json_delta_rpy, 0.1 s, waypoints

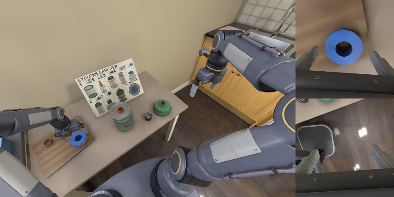R 293 -422 354, 0 0 -100, 0 -100 0, 110. L 477 248 74, 0 0 -100, 0 -100 0, 110. Base. Camera 43 -31 748, 59 -26 -76, -40 -92 0

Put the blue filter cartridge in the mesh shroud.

{"right": {"position": {"x": 0.3, "y": 0.0, "z": -0.1}, "rotation": {"roll": 0.0, "pitch": -0.1, "yaw": 0.0}}, "left": {"position": {"x": -3.0, "y": 1.4, "z": -28.7}, "rotation": {"roll": 0.2, "pitch": 0.1, "yaw": 0.0}}, "base": {"forward": 0.3, "left": -0.4, "turn_left": -0.1}}
